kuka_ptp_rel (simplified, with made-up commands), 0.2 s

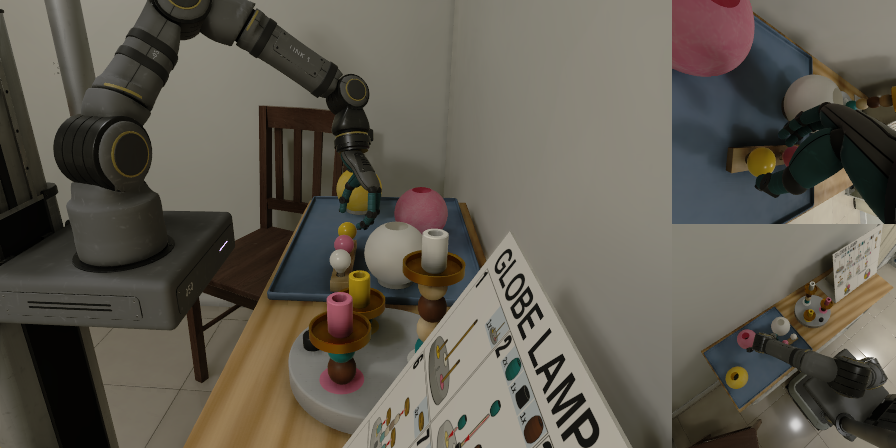R joints -71 35 -42 101 -3 59 74, 405 184 83, -35 -1 -94, 67 -70 -24, 48, tips 13 9 105, 17 70 105, 3 70 105. Torso joints 505. Base. Camera 479 -659 410, -12 92 -38, 99 12 -3

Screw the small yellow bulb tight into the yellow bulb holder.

PTP_REL {A1 -0.10, A2 1.04, A3 0.65, A4 1.52, A5 0.45, A6 -2.23, A7 0.77}
